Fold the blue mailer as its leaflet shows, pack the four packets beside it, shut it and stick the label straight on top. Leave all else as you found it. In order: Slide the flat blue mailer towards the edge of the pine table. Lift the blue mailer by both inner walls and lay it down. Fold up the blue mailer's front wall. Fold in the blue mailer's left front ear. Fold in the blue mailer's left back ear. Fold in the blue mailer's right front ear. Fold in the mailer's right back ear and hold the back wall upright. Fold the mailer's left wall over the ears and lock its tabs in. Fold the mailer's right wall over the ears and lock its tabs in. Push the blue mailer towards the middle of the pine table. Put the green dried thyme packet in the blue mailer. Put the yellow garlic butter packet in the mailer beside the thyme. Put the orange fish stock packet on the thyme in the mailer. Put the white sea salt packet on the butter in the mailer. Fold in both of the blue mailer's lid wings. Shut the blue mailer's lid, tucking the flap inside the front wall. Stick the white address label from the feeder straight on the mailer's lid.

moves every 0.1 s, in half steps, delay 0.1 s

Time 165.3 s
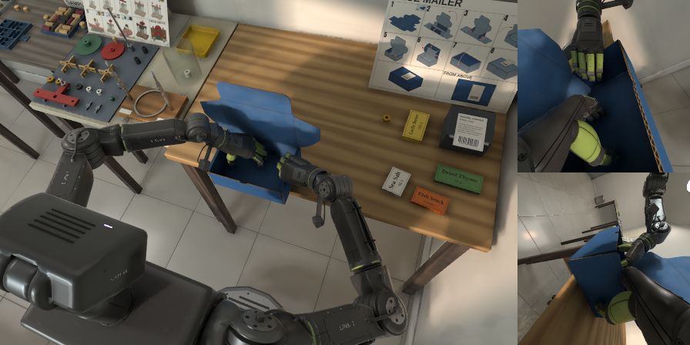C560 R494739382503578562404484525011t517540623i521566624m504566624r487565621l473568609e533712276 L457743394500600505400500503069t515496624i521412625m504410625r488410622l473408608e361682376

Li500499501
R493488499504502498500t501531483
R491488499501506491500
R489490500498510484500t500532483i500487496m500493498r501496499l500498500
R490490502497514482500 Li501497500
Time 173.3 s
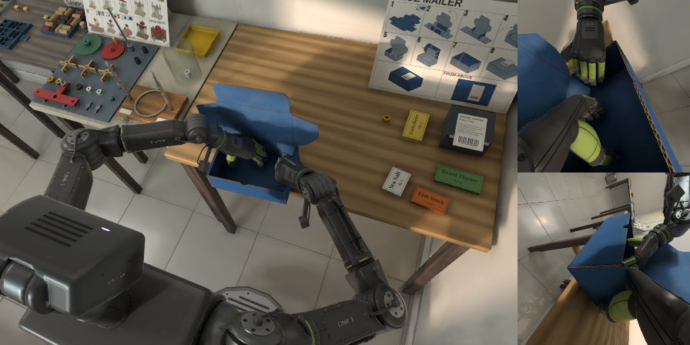C560 R494741382522579557407499537010t513540624i521565624m503566624r487566621l472566609e533710279 L457743393500600506400500503069t515496624i521411626m504411626r488410622l472408608e361682376

Rt502503499i500493500m500494500r500494500 Ll496495497
R502526499t502504499 Li501504500m500500499l497495496
Rt502505499r500497499
Ri500497499r500497499 Lm500498500
Rt503507498m500498499 Ll497496498
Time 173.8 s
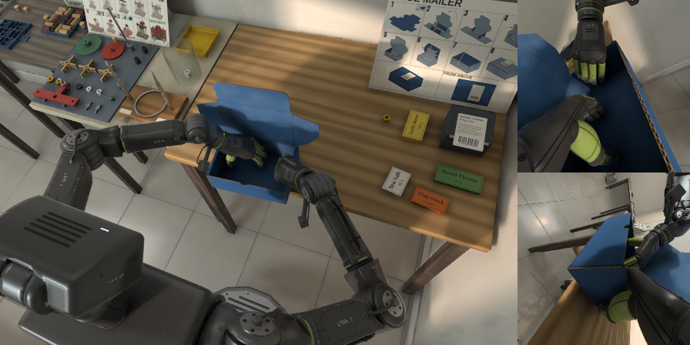C560 R493742382521580557407499537006t513539625i521559625m503561625r487561621l472564609e533711279 L457743393500600506400500503069t515496624i521409625m504413625r488410622l473406606e361682376

Ri500497499 Ll497497499
Rt503508497 Li501506501m500499500l497498500
Rt503509497i499497499
R502524499502502495500i499496499r501497499 Lm500498500l497499501
R502524499500504489500t503510497m500498499 Li501506501m500499500l497500501
R502524499497506488500t504511497i500496499 Li501506501
R502524499497508486500m500498500 Ll498501500
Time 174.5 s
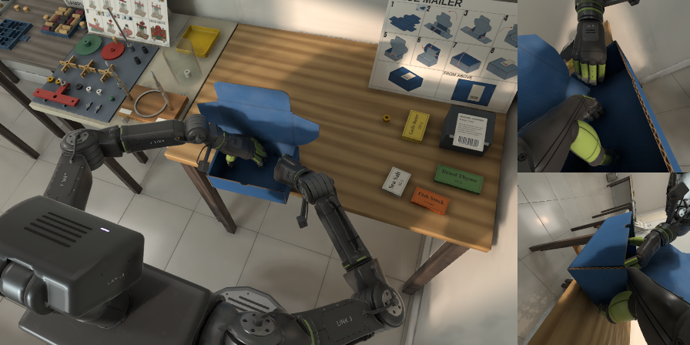C560 R493742382524579556408501538005t513539624i520559624m503560624r487560621l472564609e532711280 L457743393500600506400500503070t515496624i521410625m504410625r488410622l472404606e361682376

R502522499497508488500t504512497 Li501506500l498502500
Rt504512496i500495499 Ll498502501
Rt504513496r500497500 Ll498502501
R504520498501502497500m501497499 Ll497502501
Rt505514495i500494498 Ll498503501
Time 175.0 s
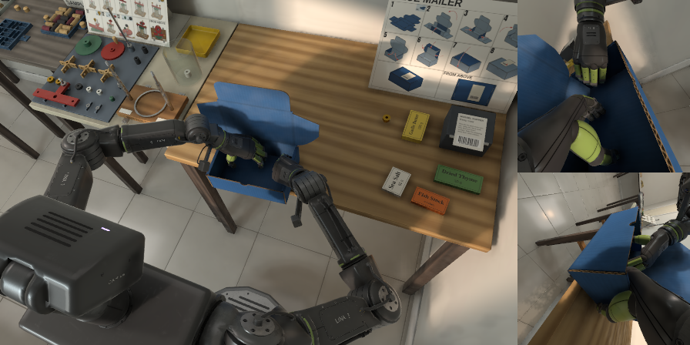C560 R493743382531579553409507542005t513539624i521559625m503560625r488560621l472564609e531712281 L457743393500600506400500503070t515496624i521411625m504410625r488410622l472407607e361682376

Ll498504501
Rt505515495m500497499r500497499 Ll498505502
Li501505501l498506502
Ll498506502
Rt505516494i500494497 Ll498505501
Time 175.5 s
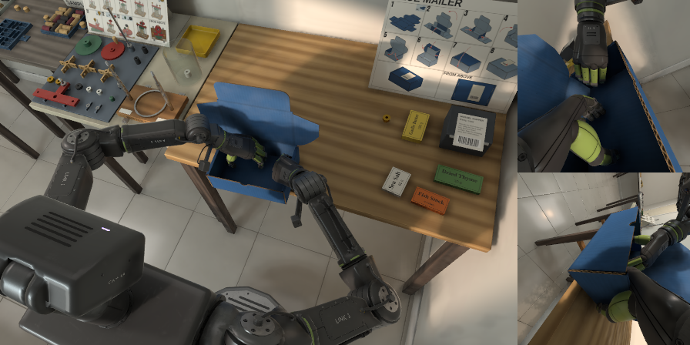C560 R493743382531579553410507542005t513539624i521559625m503560625r487560621l472564609e531712281 L457743393500600506400500503070t515496624i521411625m504410625r488410622l472413609e361682376

Rt505517494 Ll498506501
Ri500493497m500496498 Ll499505501
Rt505518493r501497498 Li501504500l499505501
hold
Rt506518493 Ll500502500
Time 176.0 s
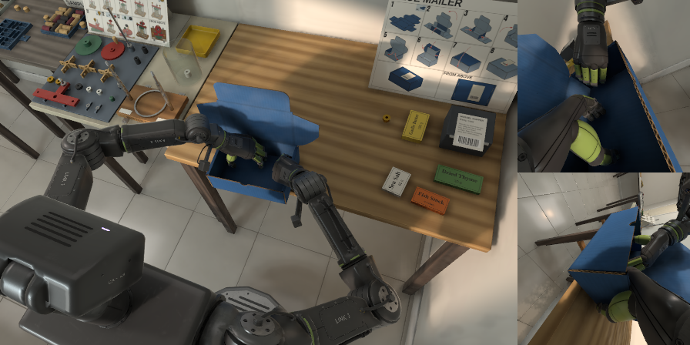C560 R493743382531579553410507542005t513540624i521559624m503560624r487560621l472564609e531712281 L457743393500600506400500503070t515496624i521411626m504410625r488410622l471420611e361682376

R503518497t505512496i499499500m501499500r500500501l500496500 L493514499t500503500i500501501m500497500r500497500l503497499
R501508497502496504500t503509497i499500500r500502501 L492498497l502495499
R497494499505490513500t503512496i499498500m501498500r500501501 L491474495i500500501l501496499
R497490499506490510500t503515495i500495499m500497499r500499500 L495442493l501491499
R499492498t503513496i500496499r500499500 L496418491i500498500l500491498
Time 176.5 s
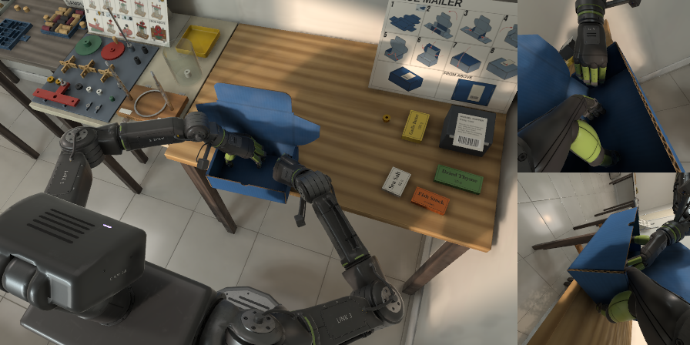C560 R493742383524580555408501538006t514540624i521560625m504561625r488562621l472560609e532711280 L456740393498600505400498503074t515498624i521411626m504408625r488407622l473418610e361680376

R514494514504500500500t502509497i500496499m500497499 L495410489i500497499l500492498
R531496535503502501500t502511496 L495408489l499495498
R534498540t502512495i500496498l500499500 L484434493500496500500
R525498531t502514495i500495498 L467464498501494497500
R517498521502502499500m500497499 L456482498503492497500
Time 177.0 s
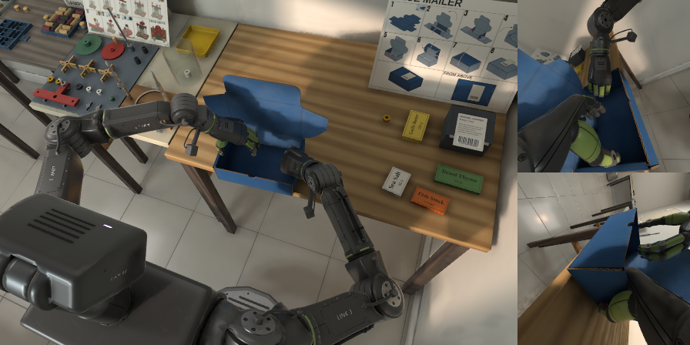C560 R498742389523579557407500538005t514540624i521560625m504561625r488562621l472560609e532709283 L454720391497600506400497502076t515498624i522408625m504408625r488407622l474410609e357670377

R516498517l500498500 L457486496503492497500e455524486
R516498517m500496498 L459486495503492497500e463574478
R524498527500502500500r500499500 L441484503504488494500e457604464
R534500542 L411482515508480493500e431590448
R543498552502502499500 L389480526509476490500e411550441
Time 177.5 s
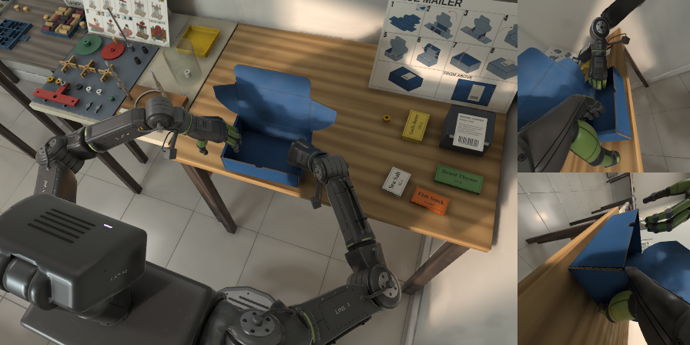C560 R505742396524579556408500539005t514540624i521560624m504561625r488561621l472559610e531708288 L439715392502600510400503491076t515499624i522408625m504407625r488407622l474409609e345683372

R543498554502502499500 L385478532509476490500e403506442
R545498553502504499500 L391480536509476490500
R547498552 L402482536510476492500
R549498551 L418484531508480493500
R549498551502504499500t500513495r500499500 L434486525506484493500
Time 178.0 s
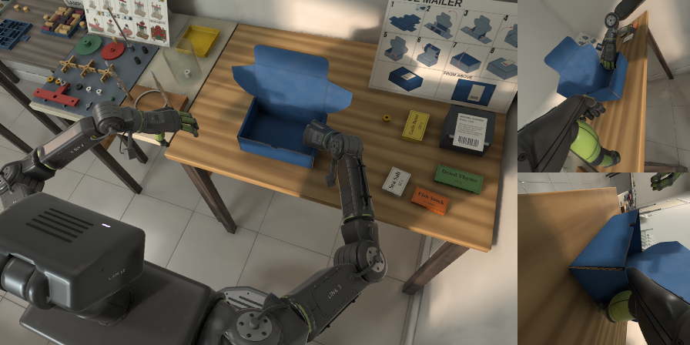C560 R517741411525579556409500541005t514540624i521560624m504560625r488561622l472559610e526704301 L411710402508598520406514470076t515499624i522408625m504407625r488407622l474409609e320684355

R538500541 L458490515505490496500
R522502523 L483494505
R510502509
R504502500
hold
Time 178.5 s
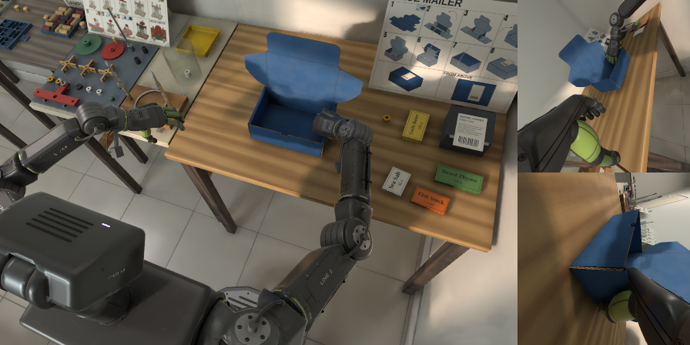C560 R524742419526579555409500542005t514540624i521560624m504560625r488561622l472559610e520698312 L403709405510597523408517465076t515499624i522408625m504407625r488407622l474409609e312680349

hold
hold
Rt500507498i500497499m500498499l501500500
Rt500501500i500500501m500499500l500499500
Rt500498500i500502500m500502500r500502500l500502500
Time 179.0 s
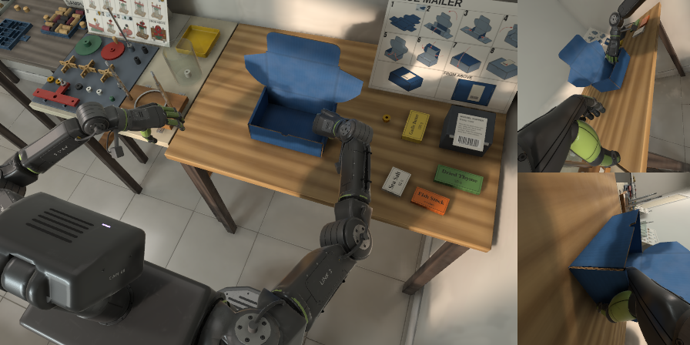C560 R524742419526579555409501543006t514539624i521560625m504561625r488561622l473559610e520698312 L403709405510597523408517465076t515499624i522408625m504407625r488407622l474409609e312680349

Rt500496500i500504500m500505500r500505500l500503500
Rt500486499i500512500m500512500r500511500l500512500
Rt500471499i500523501m500521501r500521500l500521500
Rt501466499i500531500m500526501r500528500l499528499
Rt501475500i500521500r500521500l500521498
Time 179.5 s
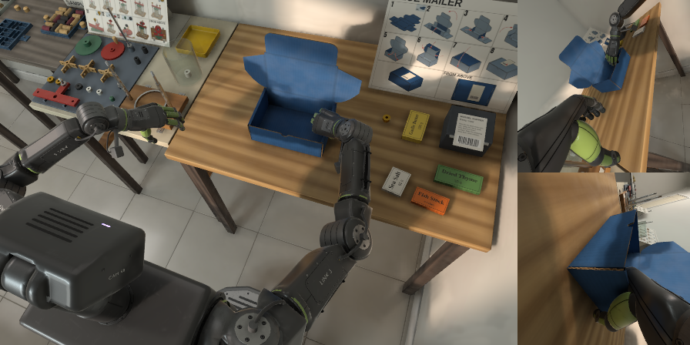C560 R524742420526579555410500543032t514526624i521572625m504573625r488572622l472571610e520698312 L403709405510597523408517465076t515499624i522408625m504407625r488407622l474409609e312680349

Ri500509499
Rt500497500l501504498
hold
hold
R505498491
R507488484500494500500
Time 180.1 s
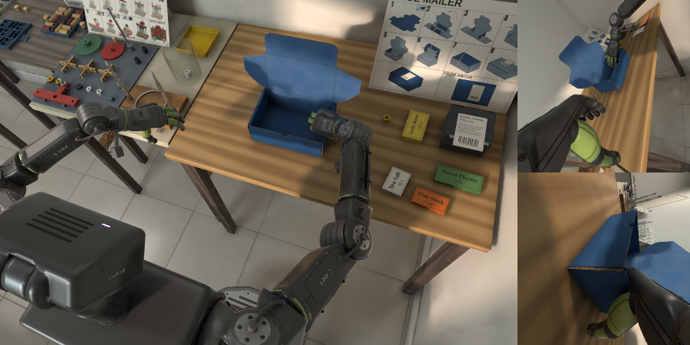C560 R524742420526579555410500543075t515502624i522592625m503592626r488593622l474590609e520698312 L403709405510597523408517465076t515499624i522408625m504407625r488407622l474409609e312680349

R504474477
R495456472503496501500
R489450468
R486444467e535490469
R486438467
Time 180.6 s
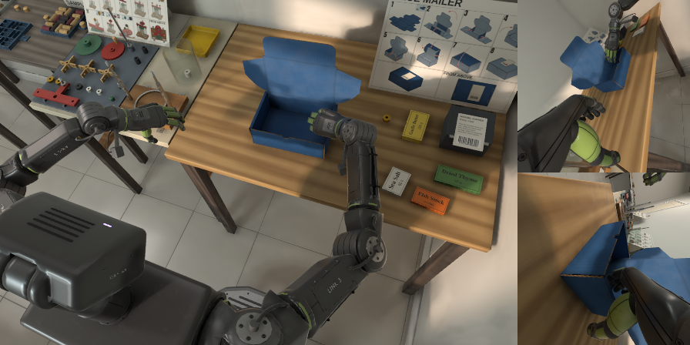C560 R523732413525579557408500540075t515502624i522592625m503592626r488593622l474590609e526698306 L403709405510597523408517465076t515499624i522408625m504407625r488407622l474409609e312680349

R488424466
R496430452497508508500
R510452425492522516500
R520472406488532522500
R526476401488536524500
